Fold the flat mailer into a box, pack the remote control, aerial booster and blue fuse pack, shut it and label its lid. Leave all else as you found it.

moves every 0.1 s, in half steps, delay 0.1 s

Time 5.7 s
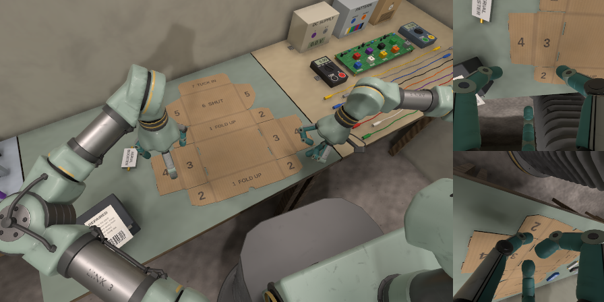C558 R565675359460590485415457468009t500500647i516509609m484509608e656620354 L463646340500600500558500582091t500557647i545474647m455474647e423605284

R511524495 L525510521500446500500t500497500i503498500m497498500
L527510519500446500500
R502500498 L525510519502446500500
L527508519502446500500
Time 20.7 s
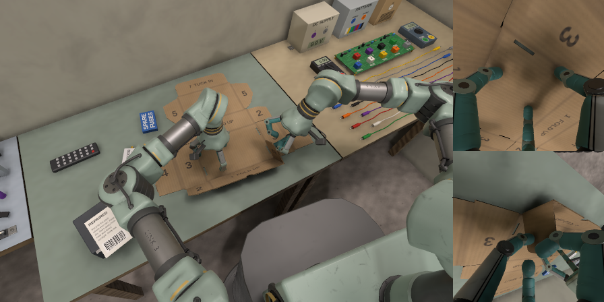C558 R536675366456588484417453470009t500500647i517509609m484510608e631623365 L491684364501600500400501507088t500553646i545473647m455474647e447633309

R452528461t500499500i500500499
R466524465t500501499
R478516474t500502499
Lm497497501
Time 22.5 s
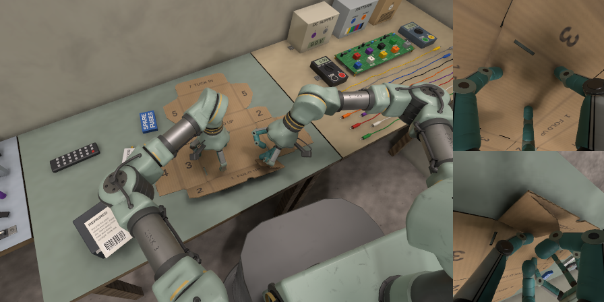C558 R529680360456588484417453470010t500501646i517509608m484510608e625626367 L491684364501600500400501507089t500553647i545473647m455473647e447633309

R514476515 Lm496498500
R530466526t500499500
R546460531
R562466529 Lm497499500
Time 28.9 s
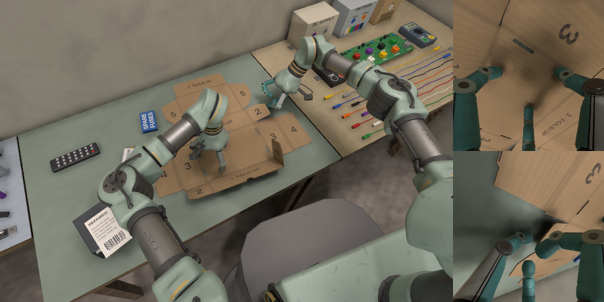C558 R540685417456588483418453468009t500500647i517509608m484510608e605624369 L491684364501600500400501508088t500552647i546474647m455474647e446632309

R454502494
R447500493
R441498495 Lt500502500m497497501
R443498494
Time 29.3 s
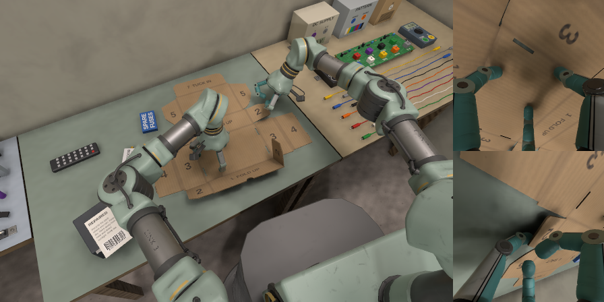C558 R532686417456588483418453468009t500500647i517509608m484510608e596624369 L491684364501600500400500508089t500552647i546474646m455474646e447633309

R451498492
R463498492
R473498490 Li495501502
R481498490 Lt500502500
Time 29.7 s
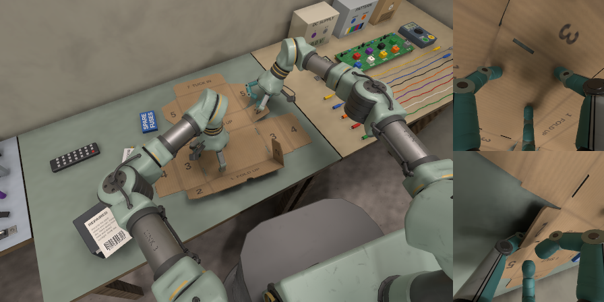C558 R526685416456588483418453468010t500499647i517509608m484510608e589624368 L491684364501600500400501508089t500552647i546474646m455474646e446633309

R485496489502500502500t500501500
R488492490507500503500
R492488490509500504500 Lm497496500
R497482488513500505500 Li495501501
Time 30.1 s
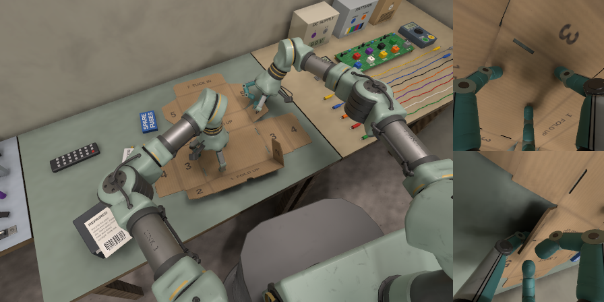C558 R524685416456588484418453467011t500498648i517509608m484510608e590624368 L491684364501600500400501508089t500553647i546474647m455474647e446633309

R499476486518500508500t500504498
R502470483525500511500
R505462478532500513500t500505497 Lt500501500m497496501
R510458471538500516500
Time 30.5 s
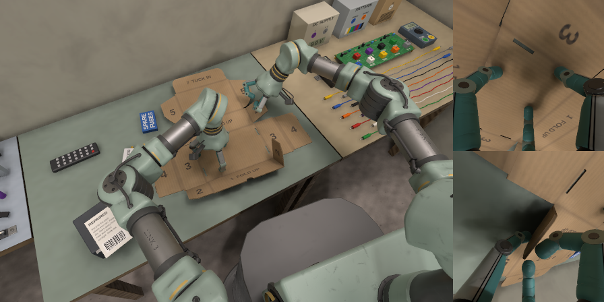C558 R524682414452588496420454461011t500497648i517509608m484510608e604624369 L491684364501600500400501508089t500553647i546474647m455474646e446632309

R513456464543500517500t500506496
R514460460545498519500t500507496i500500501 Li494501501
R511466457548498520500t500509495
R511472457548498520500t500510494
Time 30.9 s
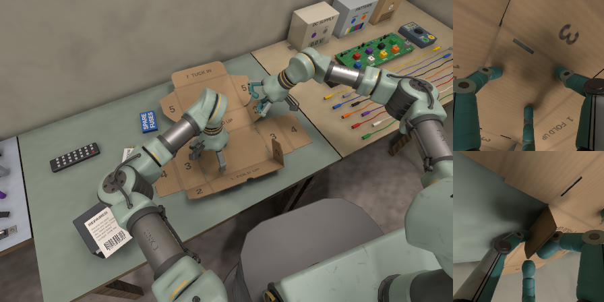C558 R526676410446583513423457452013t500494649i516510609m484510608e617624368 L491684364501600500400501508089t500553647i546474647m455474647e446633309

R511476457548498520500t500512493
R510482455548498520500i500498499
R510484453548498520500t500513493e562534476
R510488453545498519500t500514492
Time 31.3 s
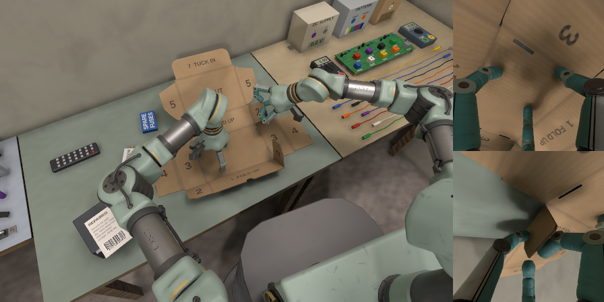C558 R528673405437569536428464441014t500494650i517511610m484510608e633628364 L491684364501600500400501509090t500553646i546474647m455473647e446633309

R508492455541496518500t500515492i499497498 Lm496498500
R506496464532496513500t500516491i499497497e531554475 Li493501500
Rt500517490 Lt500500501
R498498484509498504500i498496497 Lt500500501m495498501
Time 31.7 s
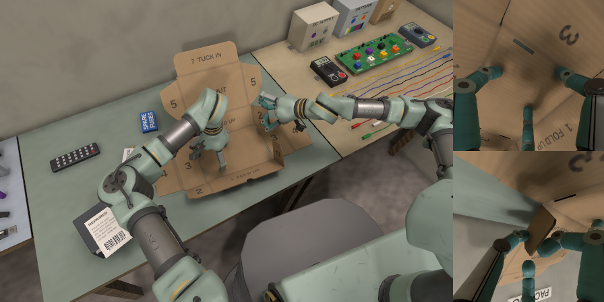C558 R530672400432555548431471434015t500494650i518511609m484510608e639635360 L491684364501600500400501509090t500553647i546474646m455473646e446633309

R496498491t500518489i498496497
Rt500519489 Li492501501m495499501
Rt500520488i498496496 Lt500500499
R495498495498498498500t500520487
R498498498491498498500t500521487i497496496
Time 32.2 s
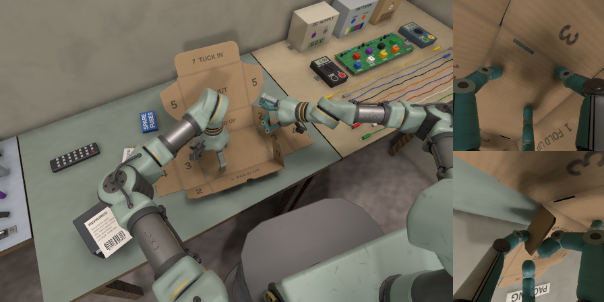C558 R530672400431554549430471434014t500494649i518511609m484510608e639636360 L491684364501600500400501509090t500553647i546474646m455473646e446632309

R498498502482496494500t500522486
R502500510471496490500i497496496 Lm495499501
R506500517462496484500t500522486 Li492501501
R509502521457498483500t500522485i497496497 Lt500499501
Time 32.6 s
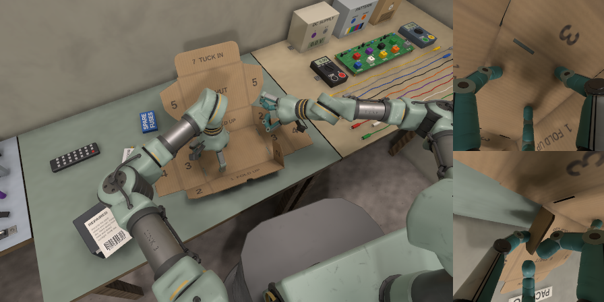C558 R531672401433560543430468437011t500497648i517510607m484510608e638632362 L491684364501600500400501509089t500553646i546474646m455473646e446633309

R513502522453498482500t500521486
R515504521455498483500i498496499 Li491501501
R518506518458496485500i498497499 Lm495500501
R518504516464496487500t500514490i498498500
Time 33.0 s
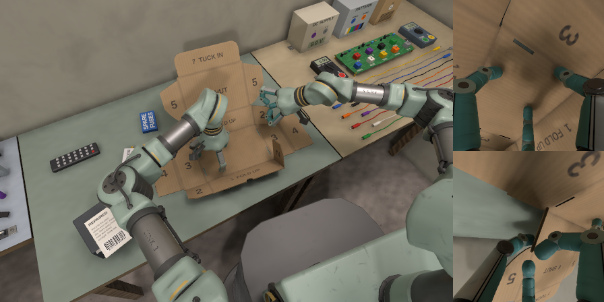C558 R533674404439573530426461444012t500505644i516508606m484510608e635626364 L491684363501600500400501509089t500552647i546473647m455473647e446633309

R515504511469498488500t500513490i499499501
R507498503475498491500t500509492e475480510
R498494490480498492500t500507494i500499501 Lt500501500i491502500m495502500
R487488478t500505495i500499501
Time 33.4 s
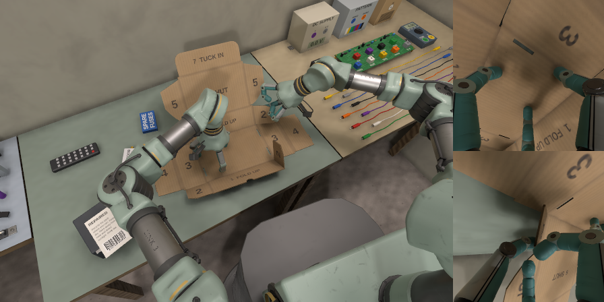C558 R535675406444581515424456452015t500510641i515508607m484510608e630622366 L491684363501600500400501509090t500552647i546473647m454472647e446633309

R479486470t500504496i501500502
R467488460t500504496
R455492453 Lm496502501
R439502448t500506496 Li491502501
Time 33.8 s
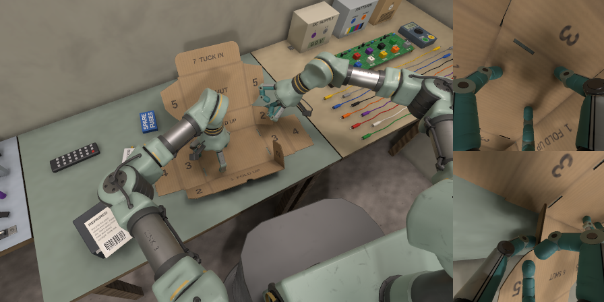C558 R533673403445583512424456453013t500506643i516509607m484510608e629620366 L492684363501600500400501509090t500553647i546474646m454473646e446633309

R429516448t500507496i501498501
R423534458
R431536476 Lt500499500i492501501
R446532487t500502499i500501500
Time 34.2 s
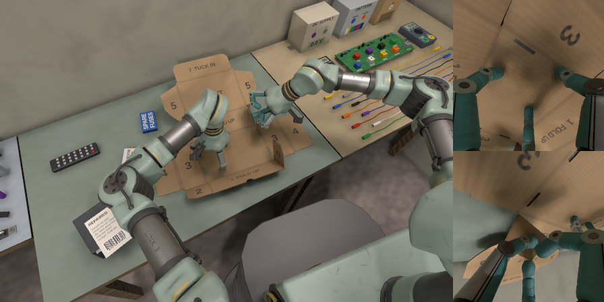C558 R522675395445583511424456453016t500510640i517509609m484510608e621622368 L491684363501600500400501509089t500552647i544474647m454473647e446633309

R459530493t500501500
R473520498t500499501 Li493502500
Rt500495504 Lm497503500
Rt500493505
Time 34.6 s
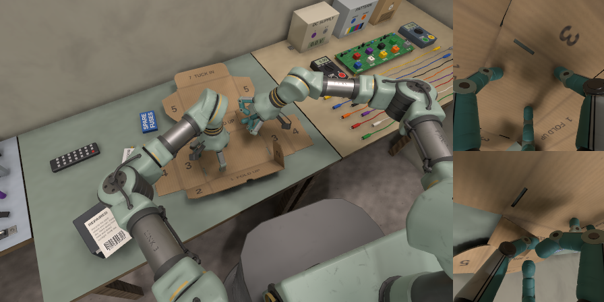C558 R516679394445583511424456453016t500511640i517509609m484510608e616625368 L491684363501600500400501509089t500552647i544473647m454473647e446633309

Rt500492505 Li494502501
Rt500494504
R500500498t500494504 Lm499503500
R500498498t500494503
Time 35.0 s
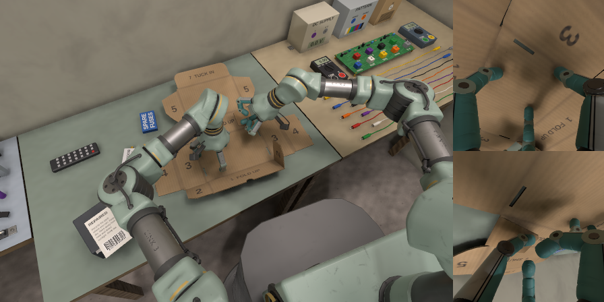C558 R516680394445583511424456453012t500503645i517510609m484510608e615625368 L491684363501600500400501509089t500552647i544473646m453474646e447633309

R508490500t500495503
R517478504t500496502 Lt500501500i494502501m500503501
R533464511 Li495503501
R549458518
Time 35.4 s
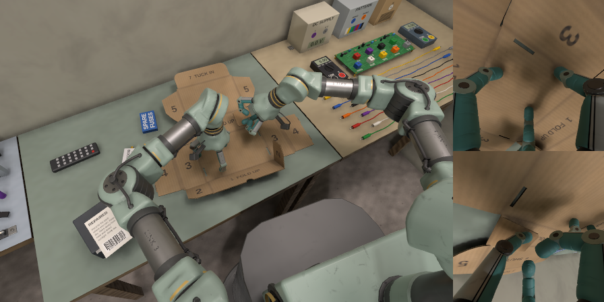C558 R517679394445583511424456453011t500498648i517510609m484510608e616624368 L491684363501600500400501509089t500552647i545473646m453474646e447632310

R561464527t500499500 Lm501503501
R571476533
R574488537t500502498 Li495502501
R577496534498500498500t500503498 Lm501502501
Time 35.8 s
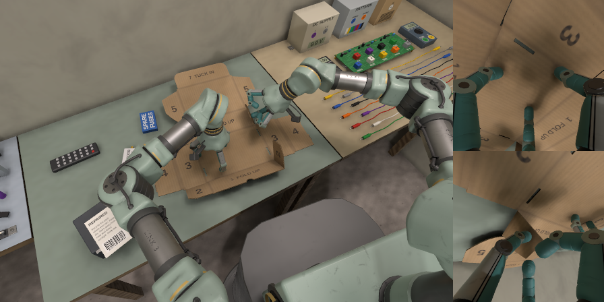C558 R525673398445583511424456453012t500497649i517510609m484510608e624621368 L492684363501600500400501509089t500553646i545474646m453474647e447633309

R579502523493500497500e550494487
R582508510487500495500e546490488 Li495502501m502502501
R590512498482500492500e550492485
R598514490477500491500e553494482
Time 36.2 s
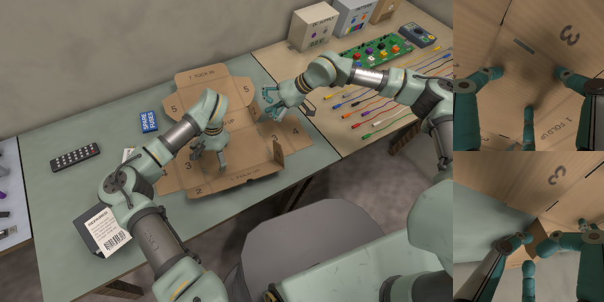C558 R538673402446584508423455454010t500499647i517510609m484510608e632620365 L492684364501600500400501508089t500553646i545474647m454474647e446633309

R612518485473500490500
R621518483471500488500 Lm502502500
R623520481469500488500
R619520482471500488500 Li495501501m503502500
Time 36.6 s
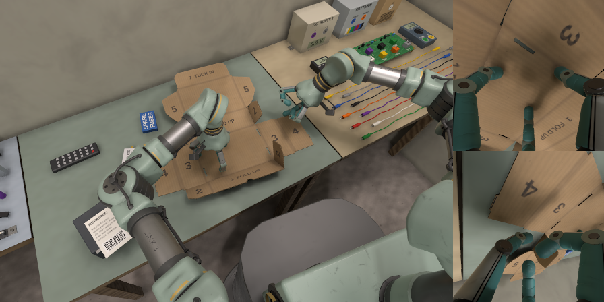C558 R554676400450587497421454460010t500500647i517510609m484510608e641619362 L492684364501600500400501508089t500553646i545474647m454474647e446633309

R597516485475500491500
R573512488482500492500
R543506492489500494500 Lt500500501
R521502495
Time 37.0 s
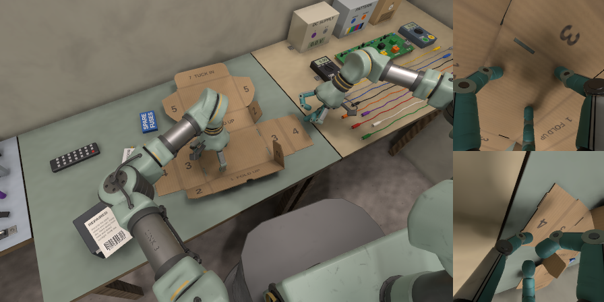C558 R572680397455588484418453467010t500500647i517510609m484510608e650619358 L492684364501600500400501508089t500553646i545474647m454474646e447633309

hold
Lm503502501
Li496501501m504502501
hold
R497500497 Lt500500499
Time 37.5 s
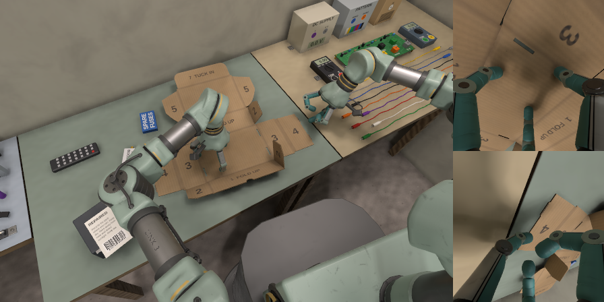C558 R574680397456588483418453468010t500500647i517510609m484510608e650619358 L491684364501600500400501508089t500552647i545474647m454473647e447633309

R496506493
R493512489 Lm504503500
R493520485
R491524486500502500500 Li495501501
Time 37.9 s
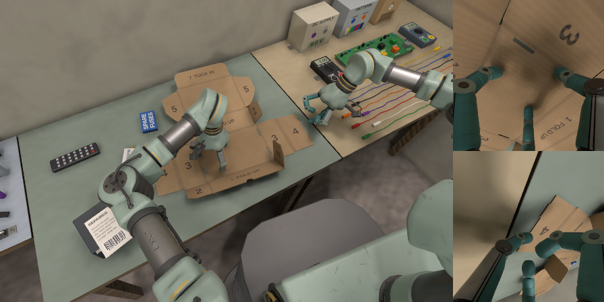C558 R574682396456588483418453468010t500500647i517510609m484510608e650620358 L491684364502600500400502508089t500552646i546474647m455474647e446633309

R491526486
R489522486
R481514488 Lt500500501
R477506489
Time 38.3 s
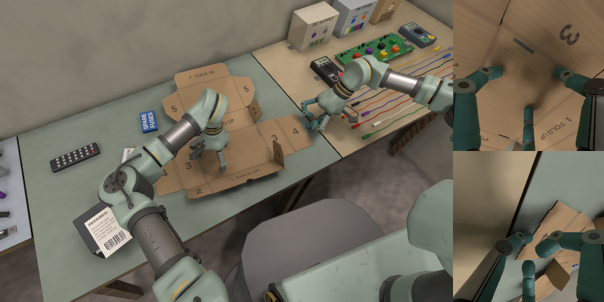C558 R572685394456588483418453469010t500500647i517510609m484510608e650622358 L491684364501600500400501509089t500552646i546474647m454474646e446633309

hold
R486498493
R489494494 Li494501501
R489492494
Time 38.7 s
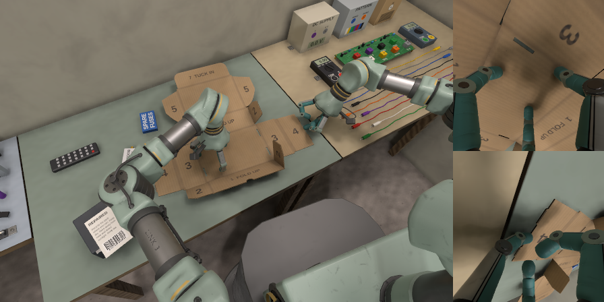C558 R571685394456588484417453469010t500499647i517510609m484510608e649622358 L492684364501600500400501509089t500552647i546474647m455474646e447633309

R490488494t500502500
R491486496t500503499 Lm503502501
R491482496t500505498
R491478496t500506497
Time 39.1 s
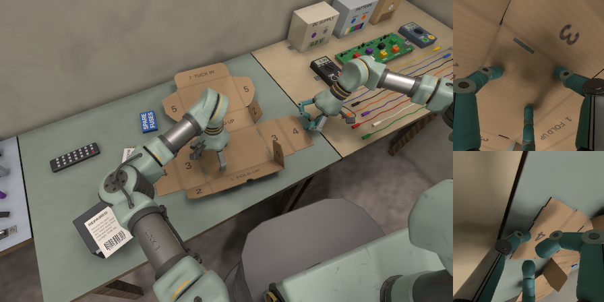C558 R570684393456588483417453469012t500496649i517510609m484510608e649621358 L491684364501600500400501509089t500552647i546474647m455474647e447633309

R489474494500500500500t500507496
R486470493t500508496
R484468491t500509495
R477464491t500510495 Lm503501501
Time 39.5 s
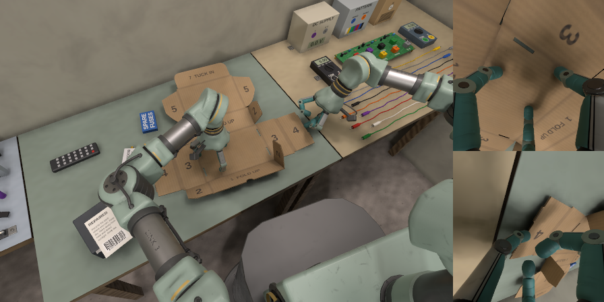C558 R570681393457589484417454469013t500495649i517510609m484510608e649620358 L491684364501600500400501509089t500552647i546474647m455474647e446633309

R473462488t500511494 Lt500500499m503501500
R466462487t500512494
R462464484t500512493
R464470485t500510494
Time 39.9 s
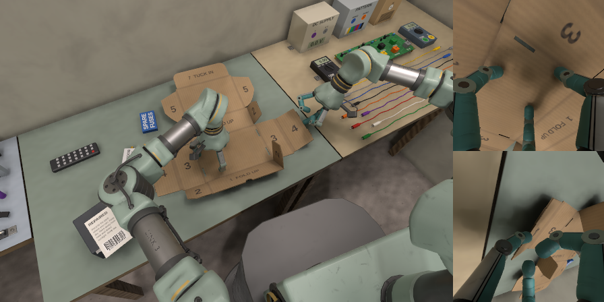C558 R567674392457589484417454469010t500502646i517510609m484510608e648617359 L491684364501600500400501508087t500552646i546475646m456476646e446633309

R473482488t500507496 Lt500500501i494499501m501498501
R484492491
Li494499501m501498501
Rt500495503 Li494499501
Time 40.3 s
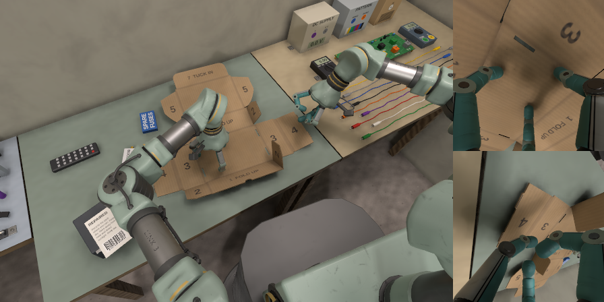C558 R563672391456588483417453468015t500508642i517510609m484510608e646616360 L491684364501600500400501508087t500551647i545474646m456475646e446633309

Rt500492504 Lt500502500m500498501
Rt500493504 Lm500497501
hold
R502498502t500498501 Lm499497501
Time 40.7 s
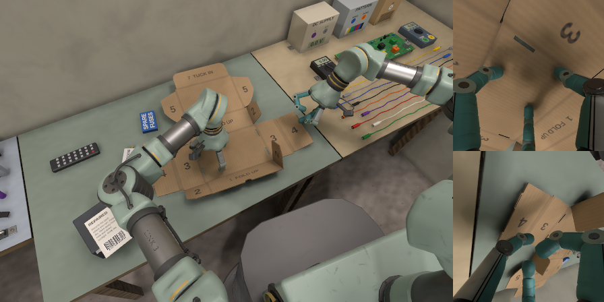C558 R563672391456588483417453469010t500501646i517510609m484510608e647616360 L491684364501600500400501508087t500552647i545474646m456475647e446633309

R513494505 Li494498501
R523496509 Lt500502500m499496501
R529504512
R529518512 Lm498496500
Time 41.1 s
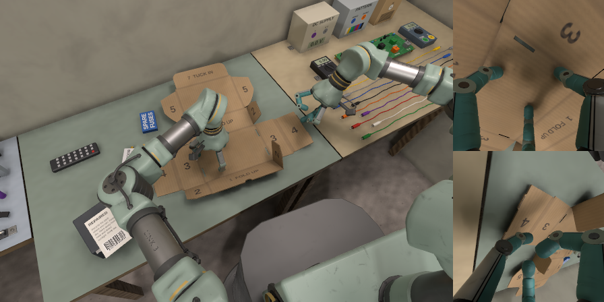C558 R565672392456588483417453469009t500500646i517510609m484510608e647616360 L491684364501600500400501508087t500552647i545474646m456475647e446633309

R529528512 Lm498495500
R527538510
R525544509 Lm497495500
R520546506 Lm497495501
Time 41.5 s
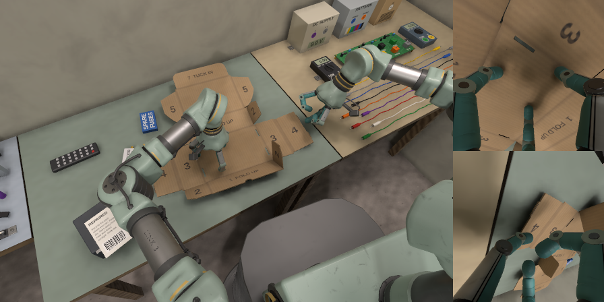C558 R570677394456588483417453469009t500500646i517510609m484510608e650618358 L491684364501600500400501508088t500553647i545474646m456475646e446633309

R511544504
R500536500
R487528495
R475520489 Li495498501
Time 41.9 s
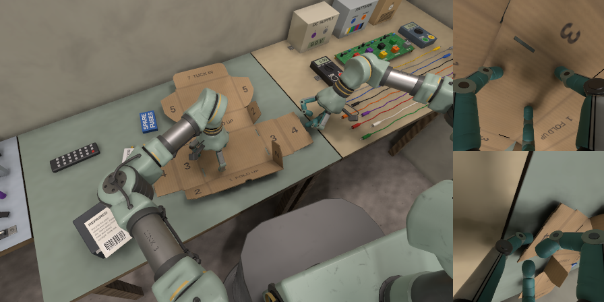C558 R572683394456588483417453469009t500500646i517510609m484510608e650621358 L491684364501600500400501508088t500553647i545474646m455474646e446633309

R466510487 Lt500500501m497496501
R462504484 Li495497501
R455500481
R453498482 Lt500500499m496496501
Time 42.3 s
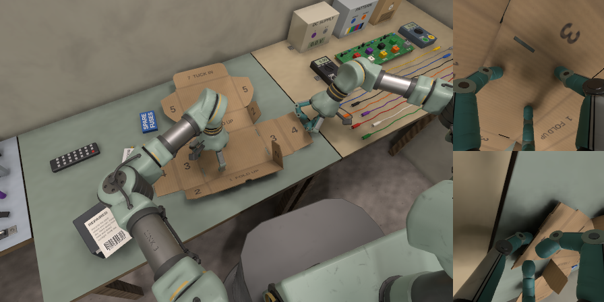C558 R566685392456588483417453469010t500500646i517510609m484510608e647623359 L491684364501600500400501508088t500553647i545474646m455474647e446632309

R451496482 Lt500500499
R457490483
R462482484e478490511
R468470487e482480510
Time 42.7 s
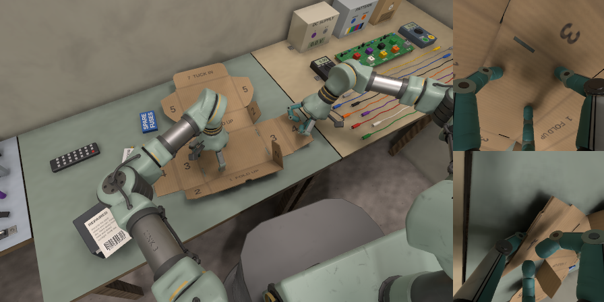C558 R559684389456588483417453469010t500500647i517510609m484510608e643623361 L491684364501600500400501508088t500553646i545474646m455474647e446633309

R475458489501500496500e476472513 Lm496496500
R475448489504500489500t500501500e469460517
R471440488508498480500e459450519
R462436486512500471500t500503499 Lm495496500
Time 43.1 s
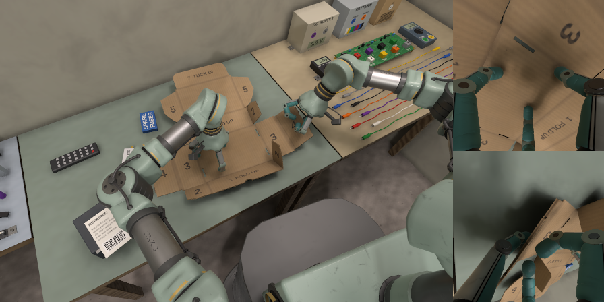C558 R556678388460590485415457468011t500498648i517510609m484510608e640617363 L491684364501600500400501508088t500553646i545474646m455474646e446633309

R453432482516500462500
R446436479518500453500t500504498 Li496497502
R441444476520500451500t500504498 Lt500499501m495496501
R439454477519500449500
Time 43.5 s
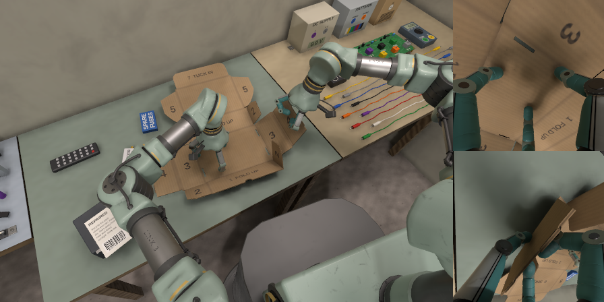C558 R549668385481598493409480465011t500498648i517510609m484510608e626605367 L491684364501600500400501508089t500553646i545474647m454473646e446632309

R439464475519500449500t500505498
R437472475519500449500i500500499m500500501 Lm497498501
R437478475519500449500t500506497 Li497497501
R439482477518500451500 Li497498500m498499500
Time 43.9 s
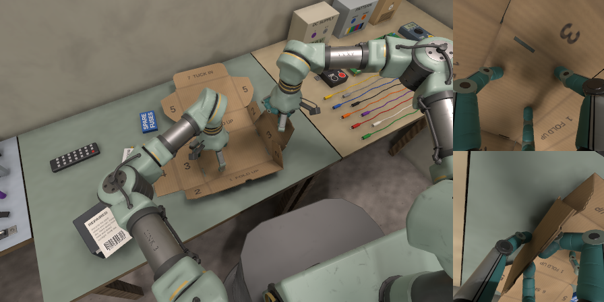C558 R540663382508600503407508464011t500499648i517510608m484510608e604594368 L491684364501600500400501508090t500553647i545474647m453472647e446632309

R448486479515500458500i500499500 Lt500496500i494503500m504503500
R462488484512500469500t500506497 Lt500492499i490506499m510506499
R477492491508500482500t500506496m500499500 Lt500491499i489507499m511507499
Lt500492499i490505499
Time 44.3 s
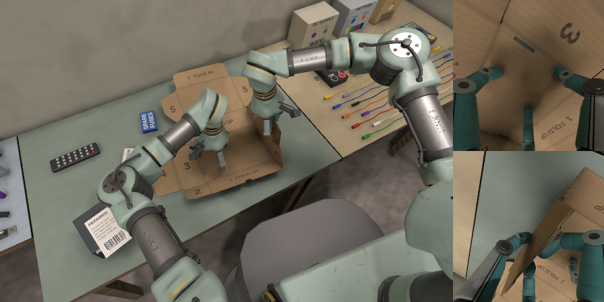C558 R534662380527596510411529466010t500499648i517510608m484510609e586588364 L491684364501600500400501508085t500550646i544475646m457474646e447632309

Lt500497500i494503500m506504500
Ri499499500 Lt500499500i497501501m502502501
R498496498t500506496 Lt500500501i499500501m500500501
Rm500499499 Lt500501500i501499501m498499501
R507498503497500507500 Lt500502500
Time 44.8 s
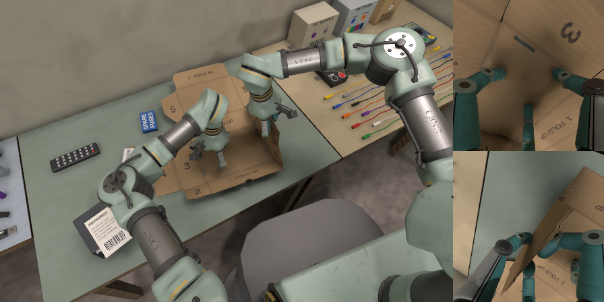C558 R534662380529595511411531466010t500499647i516510609m483510609e585588364 L491684364500600501400500508080t500549646i542476645m459476646e447632309

R518500506495500513500 Lm497499501
R536504513490500527500 Li502498501
R551508519486500538500i500499499
R562512523481500545500t500506497
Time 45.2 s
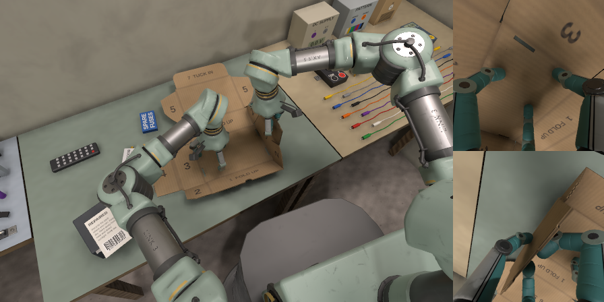C558 R537662381518598507408520465009t500500646i516509608m484509608e595590366 L491684364501600501400501508080t500549646i542476645m459476646e447633309

R567512524480500549500 Lt500503501m497498501
R565512525482500547500
R561510523483500545500t500504498i500499500
R558506520484500540500
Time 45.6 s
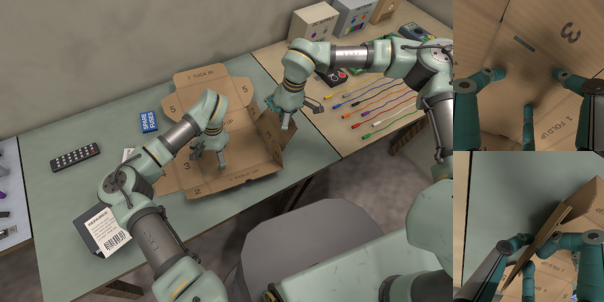C558 R547665385493600497407493464011t500503645i516509608m483509608e618599368 L491684364500600501400500508080t500549646i542477645m459476646e446633309

R556500520487500536500t500502499
R556486520488500529500t500501499
R556472520491500525500
R551466519492500518500t500499500i500500501 Lm496498501
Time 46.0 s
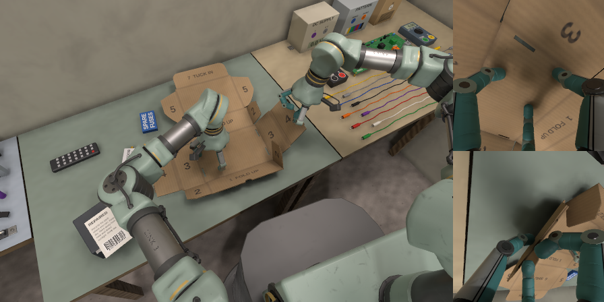C558 R555664388476597491410474465011t500504644i516509608m483509608e634604365 L491684364500600501400500508080t500549646i542477645m459476646e446633309

R545464517495500513500t500497502
R536466513498498509500t500497502i500501500
R524464507499494506500i500501500
R506468501501488504500t500499501
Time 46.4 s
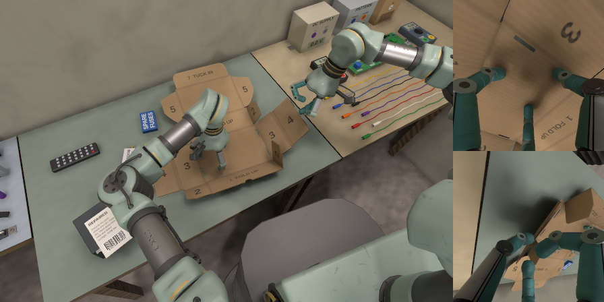C558 R562658390469595488412467465010t500501646i516509608m483509608e641604362 L491684364500600501400500508080t500549647i542477645m459476646e446633309

R491470496502484502500
R473472490506480499500
R462470486509476496500
R446466479513468493500
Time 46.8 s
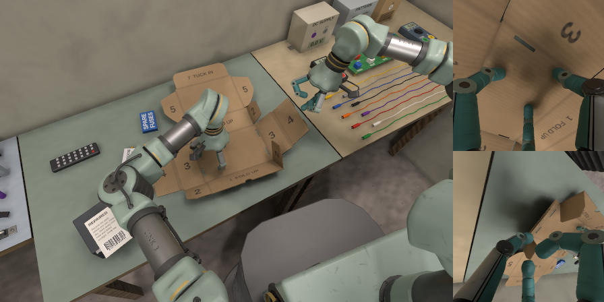C558 R559654389470595488416468456009t500500647i516510608m483509608e638601363 L491684364500600501400500508080t500549647i542477645m459476646e446633309

R435458475515460493500
R424452470516454490500
R419450469516452490500
R421450468518452490500
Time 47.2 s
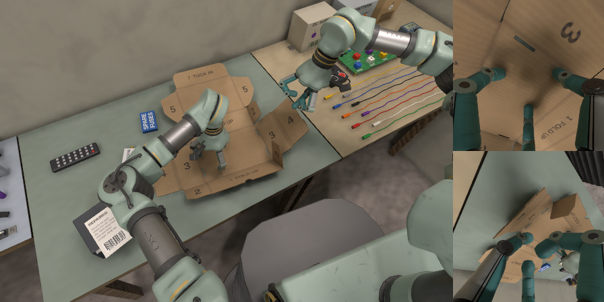C558 R551648386476596489425475439009t500500647i516510608m483509608e631597365 L491684364500600501400500508080t500549647i542477645m459476646e446633309

R426452471517456492500
R441460474515464493500
R455470481509472496500
R473482488505482497500
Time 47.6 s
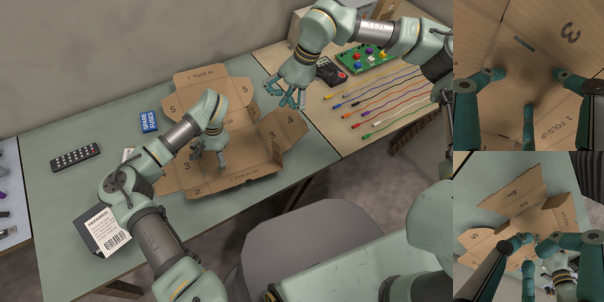C558 R540642382483598493441484421009t500500647i516510608m483509608e618589366 L491684364500600501400500508080t500549647i542477645m459476646e447632309

hold
hold
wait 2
Rt500496501i501500503m499501503
Rt500478506i507504519m493504519
